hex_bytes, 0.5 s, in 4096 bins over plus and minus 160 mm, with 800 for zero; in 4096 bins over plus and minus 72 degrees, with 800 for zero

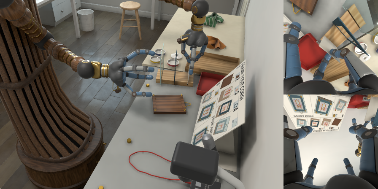R 46 597 876, 100 2 -7, 6 -71 70, 160, tips 0 -90 179, 89 0 179, 0 89 179, -89 0 179. L 283 679 1134, 0 100 0, -98 0 18, 0, tips 0 8 178, 123 0 173, 0 -8 178, -127 0 172. Base. Camera 822, 1 63 77, 100 -2 0

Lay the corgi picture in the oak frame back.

8008057FC8008008002E880080080080080080080080080080080080083C8145E0802804860FFF8008008007D180081580080080084C800820800800800
